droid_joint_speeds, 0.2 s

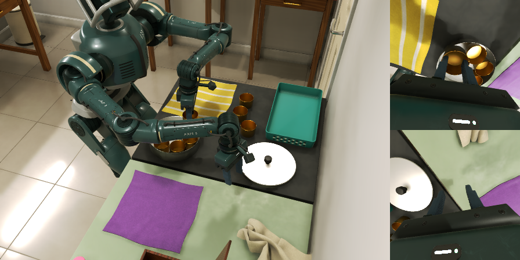R joints 87 24 -77 52 75 -90 38, 648 -223 108, 16 -3 -99, -19 -98 0, 50. L joints 90 10 -85 100 90 -95 111, 379 -35 107, 0 0 -100, 36 -93 0, 32. Torso joints 292. Base. Camera 917 -928 1057, -36 61 -70, 88 48 -2

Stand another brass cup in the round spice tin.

[0.00, 0.00, 0.00, 0.00, 0.00, 0.00, 0.00, 0.55, -0.02, -0.14, 0.00, 0.12, 0.00, 0.00, 0.25, 0.58, 0.000, 0.000, 0.000, 0.00]
